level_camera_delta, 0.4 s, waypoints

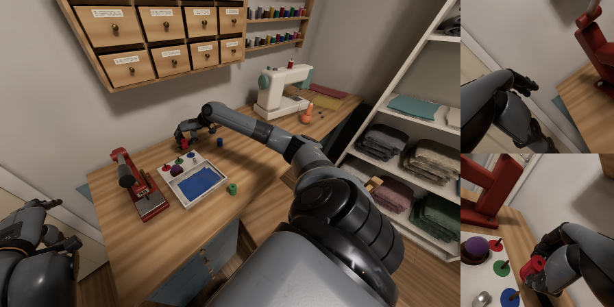R -211 454 557, -32 95 0, -95 -32 1, 24, tips 16 26 123, 25 67 125, 6 66 124, -14 61 121. L -433 398 160, -28 90 33, 59 43 -68, 96, tips 17 13 122, 29 -106 123, 6 -107 125, -18 -107 121. Base. Head -41 43. Camera 554, 0 69 73, 100 0 0

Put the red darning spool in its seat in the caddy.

R417510424500458500485t502513497i499492498m500497499r500501500 L500500500 B500500500
